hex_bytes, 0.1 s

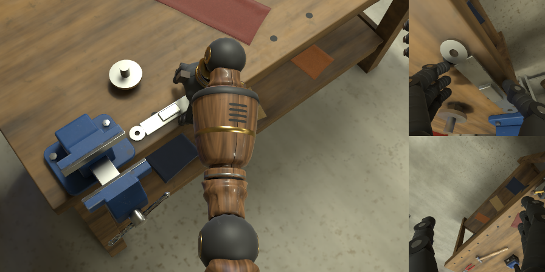R 392 579 409, 0 100 0, -99 0 13, 126, tips 0 -75 145, 23 74 147, 0 74 147, -23 74 147. L -10 998 531, -33 94 11, -7 10 -99, 79, tips 0 49 145, 23 -48 147, 0 -48 147, -23 -48 147. Camera 1020, 3 91 40, 100 -3 0

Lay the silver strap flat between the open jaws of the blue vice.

80080080080080080000080080080080080080080080080080080080082781D7F384A8178CB5E8800800800800800800800800800800800800
